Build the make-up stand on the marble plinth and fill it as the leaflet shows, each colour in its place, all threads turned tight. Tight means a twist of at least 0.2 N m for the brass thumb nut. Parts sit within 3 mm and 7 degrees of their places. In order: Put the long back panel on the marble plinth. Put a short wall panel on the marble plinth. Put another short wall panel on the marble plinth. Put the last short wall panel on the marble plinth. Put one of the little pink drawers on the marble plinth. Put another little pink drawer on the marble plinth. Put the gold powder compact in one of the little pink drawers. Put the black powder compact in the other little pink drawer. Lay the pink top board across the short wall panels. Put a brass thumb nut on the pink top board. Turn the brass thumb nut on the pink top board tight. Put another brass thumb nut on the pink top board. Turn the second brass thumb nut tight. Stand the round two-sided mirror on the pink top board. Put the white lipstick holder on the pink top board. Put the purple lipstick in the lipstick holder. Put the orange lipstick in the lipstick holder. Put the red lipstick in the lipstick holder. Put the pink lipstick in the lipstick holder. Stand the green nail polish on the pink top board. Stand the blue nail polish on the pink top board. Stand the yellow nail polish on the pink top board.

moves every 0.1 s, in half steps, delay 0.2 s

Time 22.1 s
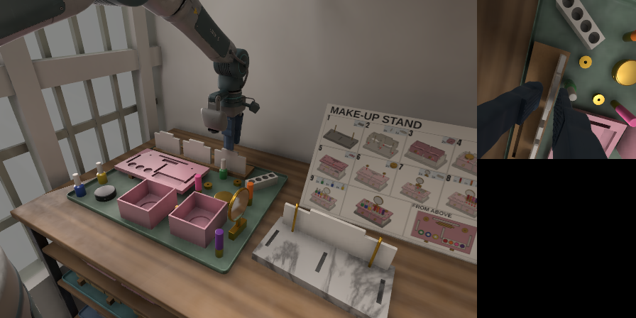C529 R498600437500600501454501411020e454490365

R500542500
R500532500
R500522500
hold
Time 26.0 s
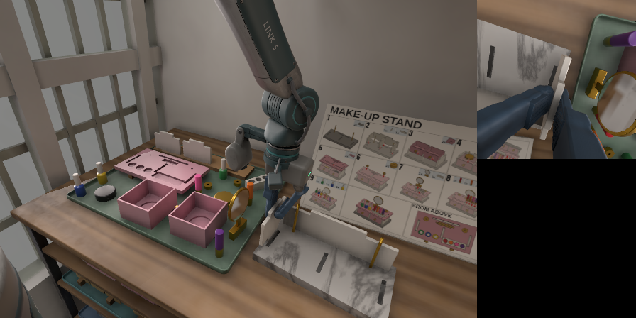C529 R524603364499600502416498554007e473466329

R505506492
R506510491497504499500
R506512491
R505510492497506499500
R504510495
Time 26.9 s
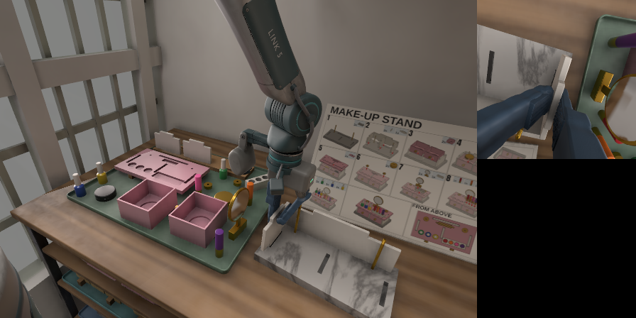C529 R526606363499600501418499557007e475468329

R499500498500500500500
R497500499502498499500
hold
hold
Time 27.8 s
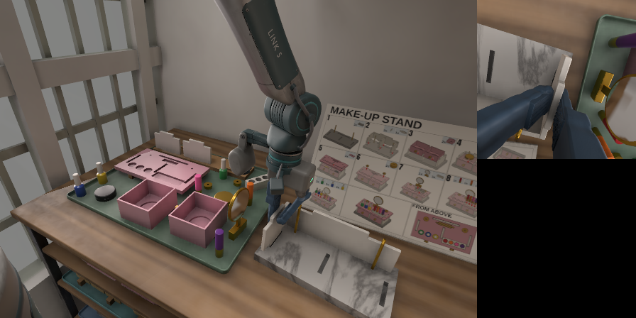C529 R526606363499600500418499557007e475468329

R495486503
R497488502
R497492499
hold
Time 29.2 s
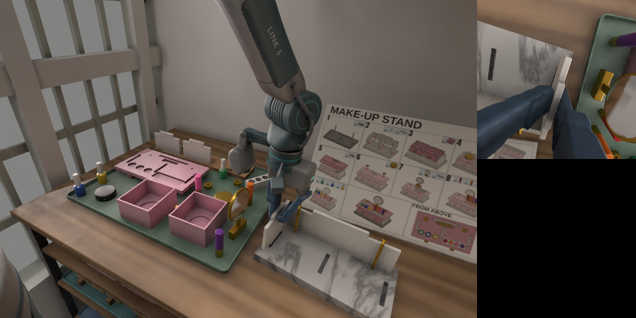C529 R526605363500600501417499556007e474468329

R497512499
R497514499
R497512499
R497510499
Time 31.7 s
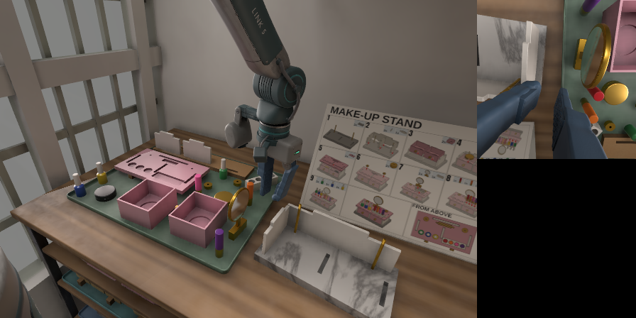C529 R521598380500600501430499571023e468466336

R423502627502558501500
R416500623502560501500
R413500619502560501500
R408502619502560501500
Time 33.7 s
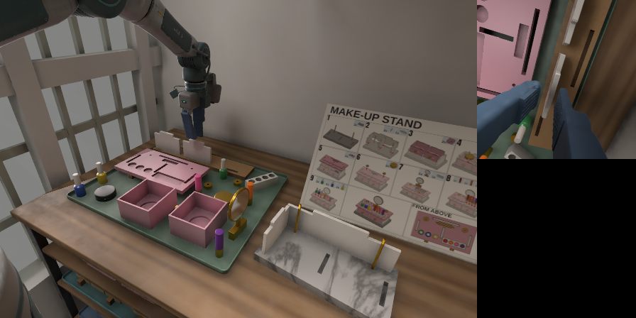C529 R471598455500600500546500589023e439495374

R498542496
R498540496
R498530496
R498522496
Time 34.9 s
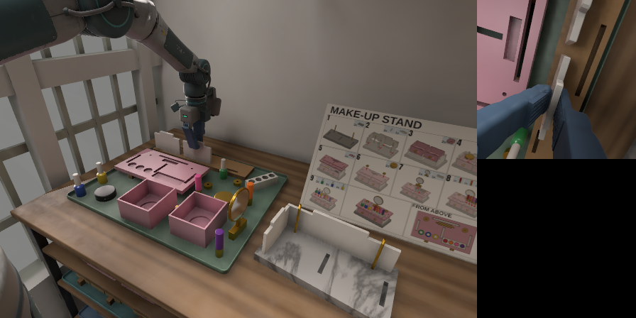C529 R470609454500600499546501589008e440502376

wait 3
R499486498
R501470497
R503438492500498500500
R507418483500496500500
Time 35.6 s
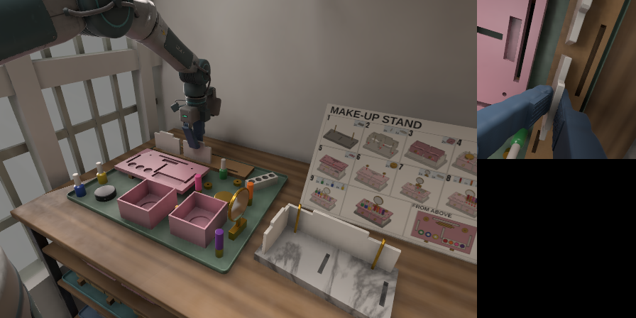C529 R470609454500600499546501589007e440501376

R520400465500488500500
R535404440500480500500
R551418415500472500500
R561436397498466501500
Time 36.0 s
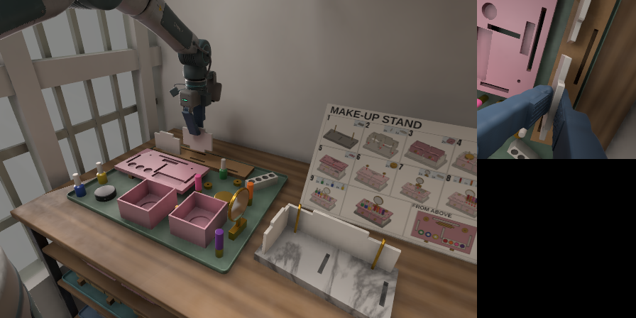C529 R472594451500600499543501590007e440489372

R568454385498462501500
R570466380498460501500
R570476377500460498500
R572482377500458498500
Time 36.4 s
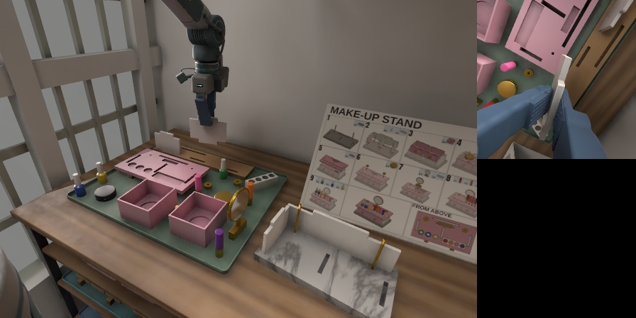C529 R482580436500600500524500597007e444470358

R574488377498458500500
R576492379498458500500
R577494380498458500500
R579494379498458498500
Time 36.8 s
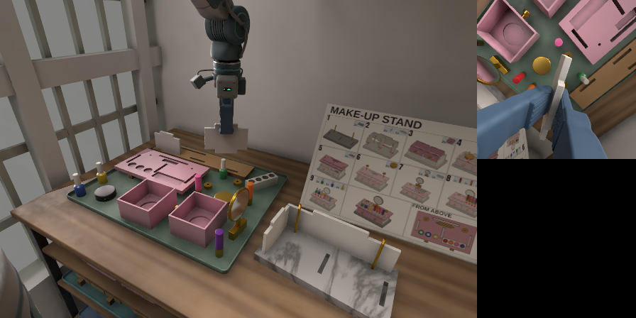C529 R498575408500600501492499600007e450458344

R580498382499458498500
R584502384498456499500
R587504389500456500500
R591508391500454500500
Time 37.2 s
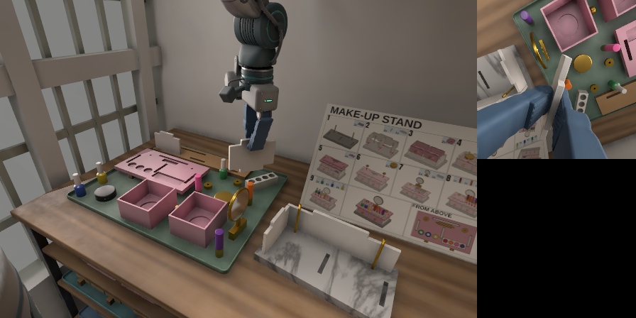C529 R514574384500600501463499593007e457453331

R594516396499454497500
R595528403498456499500
R588550417498460499500
R578572434499466499500
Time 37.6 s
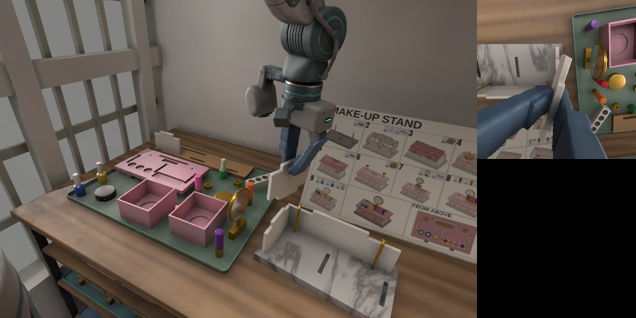C529 R532575362499600502435498576007e467455321

R556598457499476498500
R535608476499486498500
R516594491500492497500
R503564498
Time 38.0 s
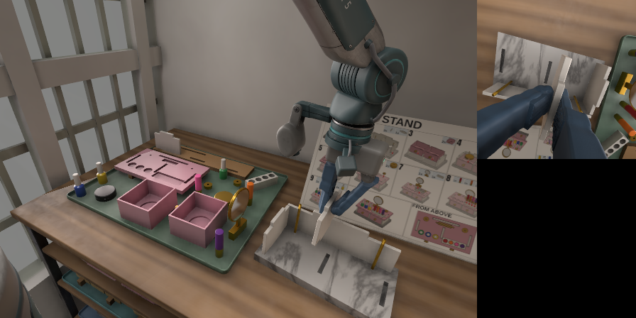C529 R548589348498600501419498558007e480466317

R498530501
R496512501
hold
hold
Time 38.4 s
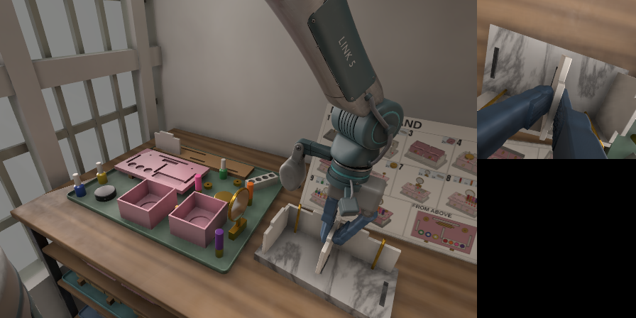C529 R550603347499600501417498555007e485475318

hold
hold
hold
R497500502
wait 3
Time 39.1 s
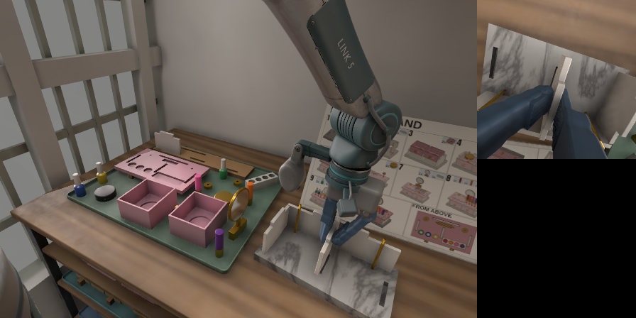C529 R550603347499600501417499556007e485475318

R497502499
R498506497500502500500
R499508496
R499510496
R499510498
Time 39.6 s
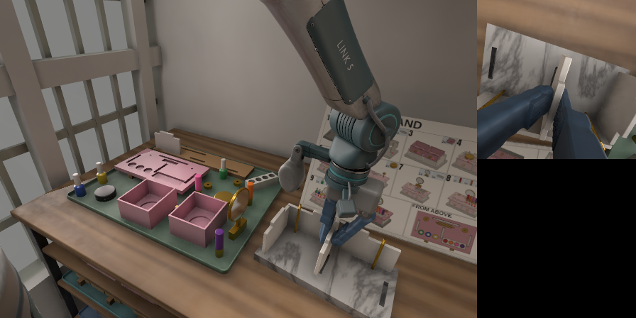C529 R550604347499600501417498556007e486475319

R499510498
R497510499
R496512498
R496514498
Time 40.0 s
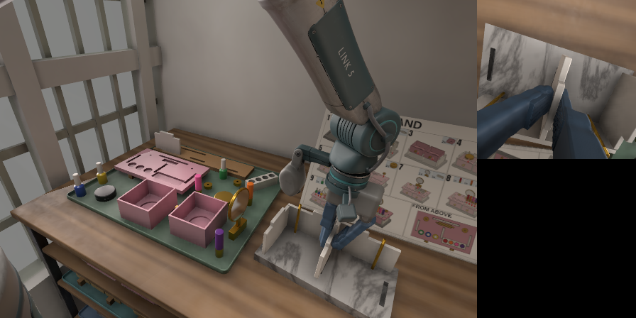C529 R551606346499600501417498556007e486477319

R497516499
R497514499
R497508499
hold
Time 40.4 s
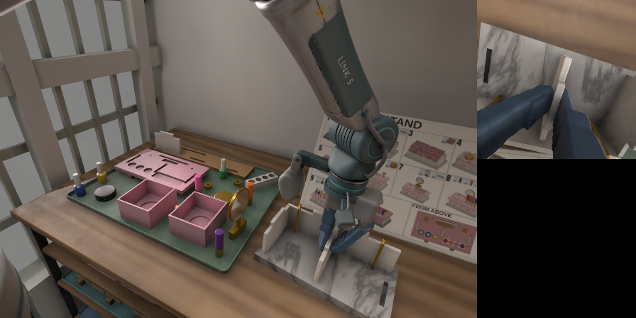C529 R551609346499600501417499556007e487478319

hold
R497500499
hold
hold
hold
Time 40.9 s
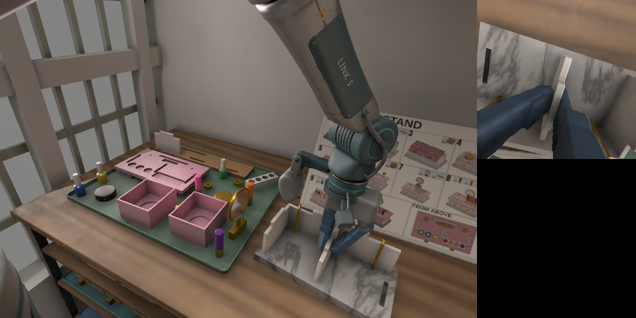C529 R551609346499600501417499556007e487479319

R497500499500500500513
hold
hold
hold
hold
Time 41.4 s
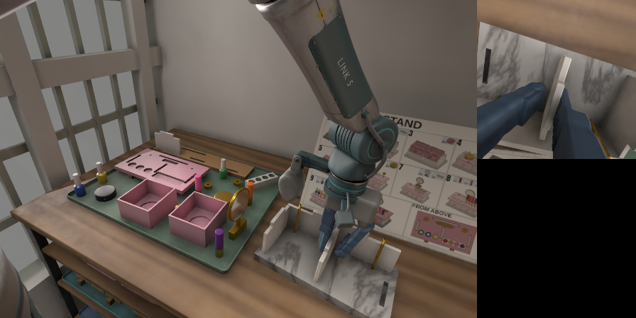C529 R551609346499600501417499556020e487479319

R497492499
R494482502
R488458508502502499500
R481440518500506500503
R462436540500514500500
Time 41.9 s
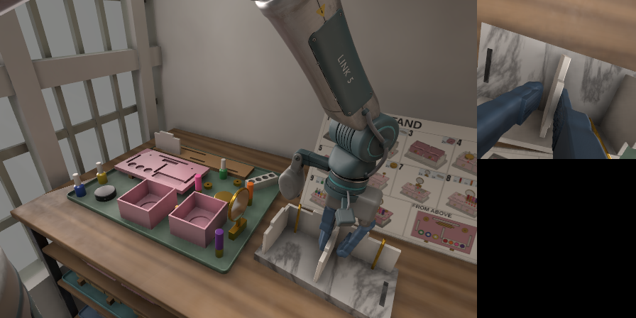C529 R550607346499600501417499556020e487477319

R438448565500522500500
R418466588500530500500
R407482601500534500500
R402494606500536500500
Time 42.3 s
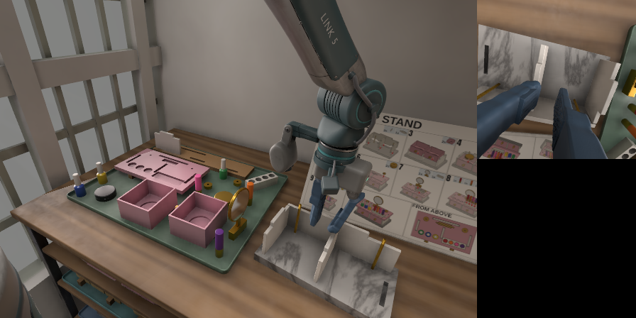C529 R544596354500600501423499564023e479468321

R402500608500536500500
R401502608502536501500
R399504609502538501500
R399504608502538501500
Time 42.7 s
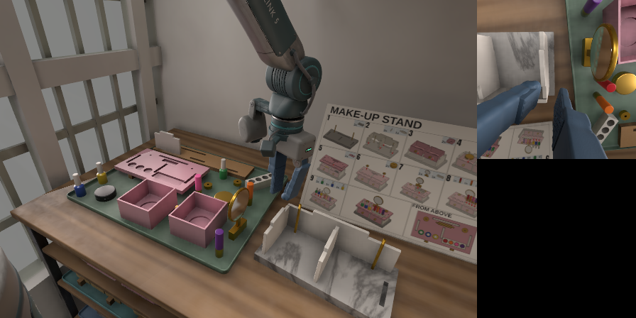C529 R525593375501600501441500581023e468464333

R401506608502536501500
R403506607501536503500
R402506607501536503500
R400508609500536500500
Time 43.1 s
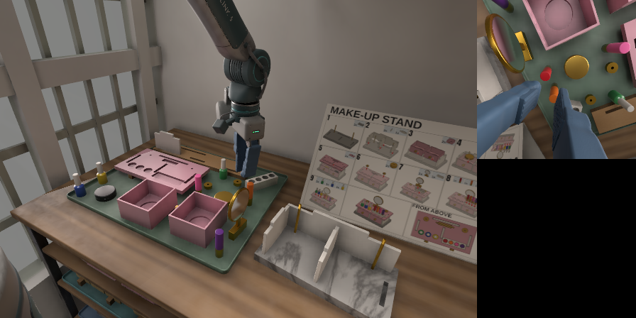C529 R505594398501600500464500593023e458465345

R401508607500536500500
R403508608502536500500
R403508607502538502500
R402508607502538502500
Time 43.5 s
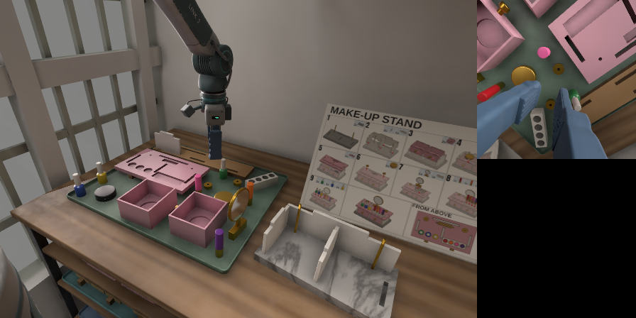C529 R488595417501600499486501599023e447470357

R404508607502536500500
R403508607502536500500
R403506607500536502500
R408506604500536502500
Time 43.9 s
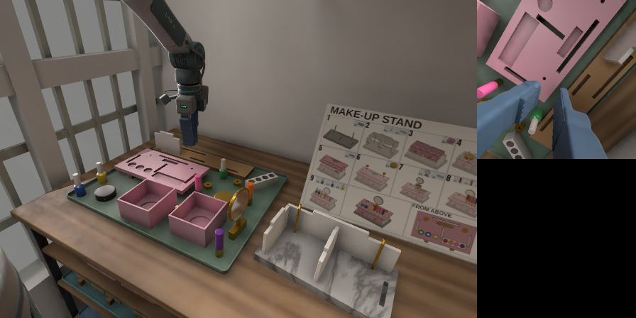C529 R466597442501600499515501599023e437480368

R415506595502532501500
R434506570503524501500
R457502546503516501500
R481500522
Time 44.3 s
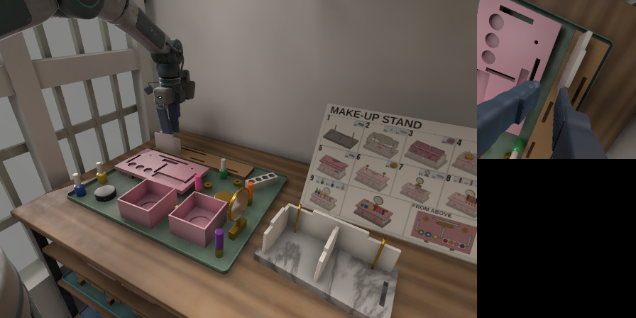C529 R447598463500600498539502592023e427498379

R495500507
hold
hold
R501500497500502500500
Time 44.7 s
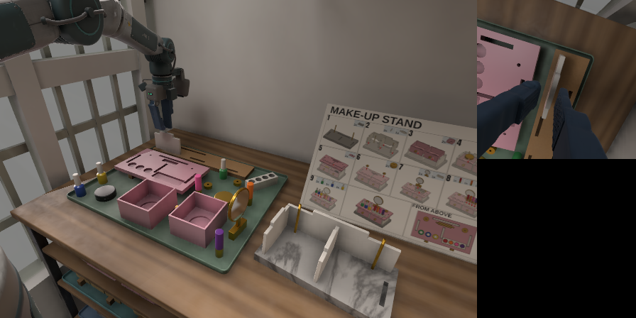C529 R441598470500600499546501589023e424506381

hold
hold
hold
hold
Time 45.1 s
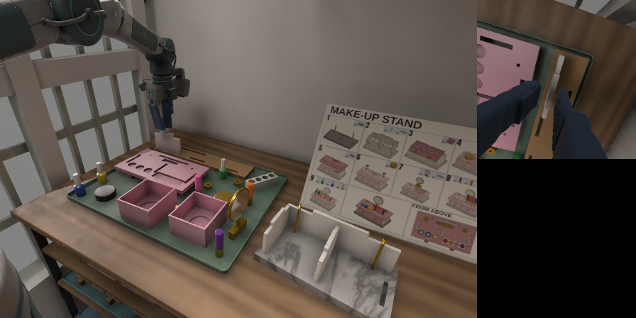C529 R442598470500600499547501589023e424506381

hold
R502500495
hold
R503500496
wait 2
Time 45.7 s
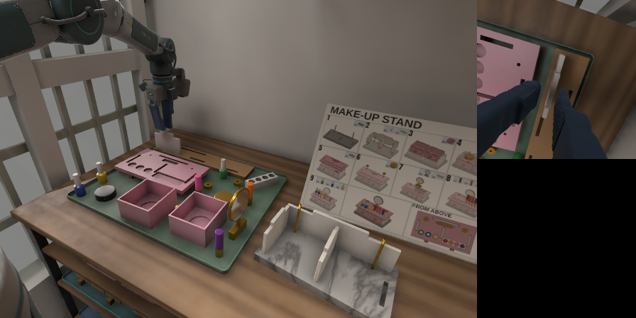C529 R442598470500600499546501589023e424506381

hold
R500506496
R500514496
R500526496
R501536497
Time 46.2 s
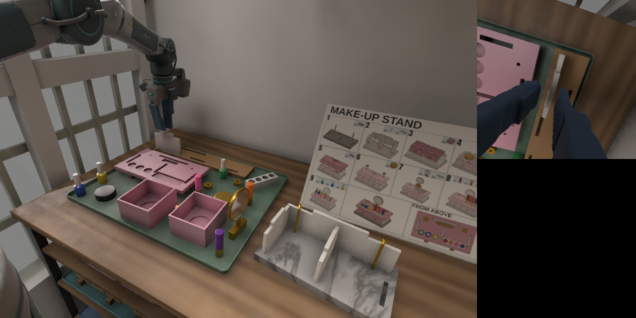C529 R442598470500600499546501589023e424506381

R498542496
R498540496
R498530496
R500520496
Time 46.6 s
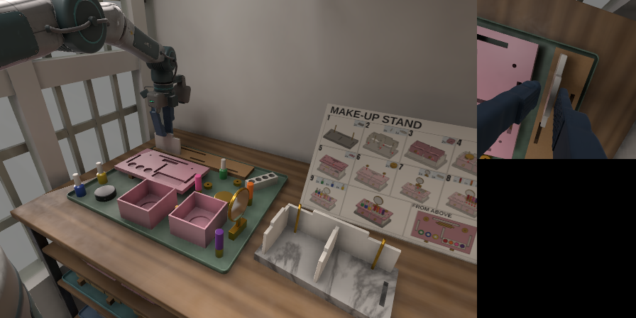C529 R442605470500600499546501589023e424510382

R501508497502500499500
hold
hold
R500500496500500500477
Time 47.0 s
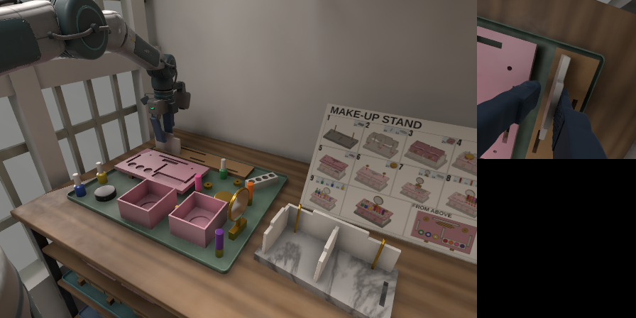C529 R442610469500600499546501589023e424512382

hold
hold
hold
R499500498
